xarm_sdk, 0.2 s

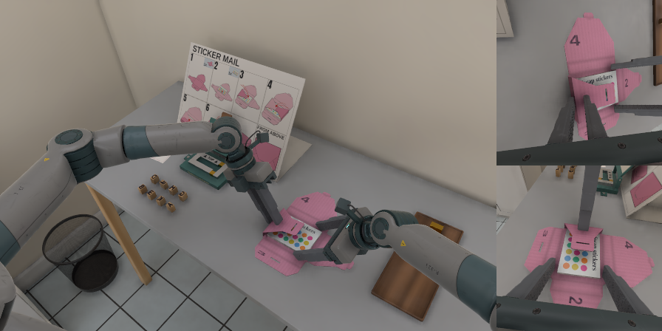R 588 -230 18, 22 66 -71, 95 -32 0, 93. L 621 -125 30, -14 -43 -89, -27 -85 45, 18. Camera 34 -343 845, 65 30 -70, 33 -94 -10
right.set_servo_cartesian([588.3, -230.0, 18.2, -179.9, -44.5, 71.4])
right.set_gripper_position(619)
left.set_servo_cartesian([621.0, -124.8, 29.8, 153.1, -0.1, -17.9])
left.set_gripper_position(120)

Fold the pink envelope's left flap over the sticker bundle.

right.set_servo_cartesian([588.1, -229.7, 13.3, -179.8, -44.1, 71.2])
left.set_servo_cartesian([621.1, -125.4, 26.7, 153.0, -0.1, -17.9])
left.set_gripper_position(119)
